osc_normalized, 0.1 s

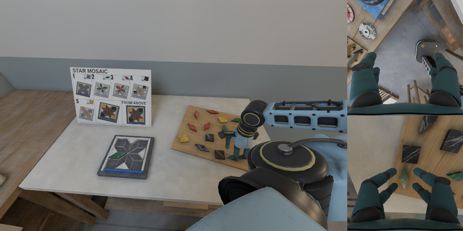R 195 -449 925, 1 0 -100, 78 -63 1, 33, tips 18 -24 131, 19 25 131, -19 24 131, -19 -24 131. L 351 441 1159, 0 0 -100, 0 -100 0, 112, tips 19 66 131, 19 -66 131, -19 -66 131, -19 66 131. Base. Head -40 44. Camera 113 -52 1443, 55 -46 -70, -64 -77 0

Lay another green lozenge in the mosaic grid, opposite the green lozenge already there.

[-0.020, -0.022, -0.030, 0.007, 0.001, -0.013, 0.40, 0.000, 0.000, 0.000, 0.000, 0.000, 0.000, 0.000, 0.000, 0.000, 0.000, 0.000, 0.000, 0.000, 0.000, 0.000, 0.000, 0.000, 0.000, -1.00, 0.000, 0.000, 0.000, 0.000, 0.000, 0.000, 0.000, 0.000, 0.000, 0.000, 0.000, 0.000, 0.000, 0.000, 0.000, 0.000, 0.000]
